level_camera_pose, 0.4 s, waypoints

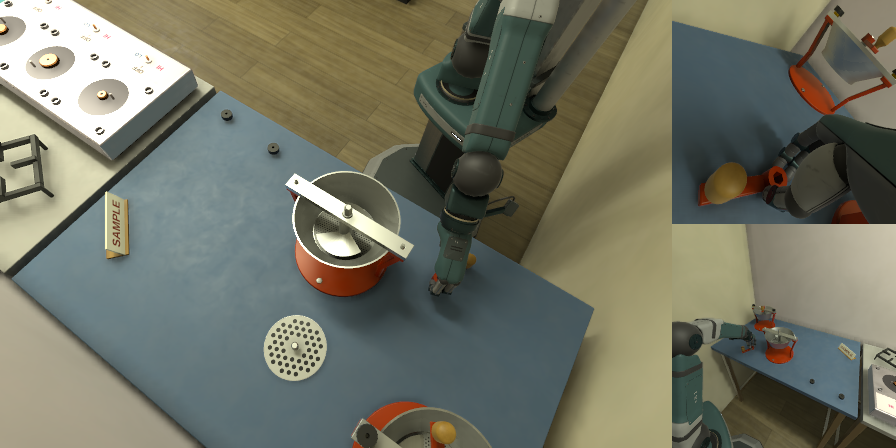R 233 719 224, 0 100 0, -26 0 -97, 18, tips 15 30 124, 21 64 125, 4 61 125. Camera 741, 3 90 43, 100 -3 0
R558680306500600500474500403018t500500500i500500500m500500500

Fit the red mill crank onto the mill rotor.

R558673306500600500474500403002t501514496i500492497m500495498
